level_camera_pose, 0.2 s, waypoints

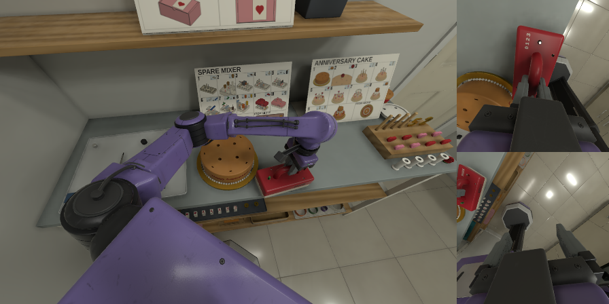R 424 249 13, 0 100 0, 86 0 -52, 94. L 220 513 287, -1 100 0, 27 0 -96, 21. Base. Head 31 55. Camera 624, 0 82 57, 100 0 0
R606562253500600500586500448094 L555628322499600500527500404021 B500500500 E500500

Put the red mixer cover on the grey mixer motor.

L555628322499600500527500404000 E499500
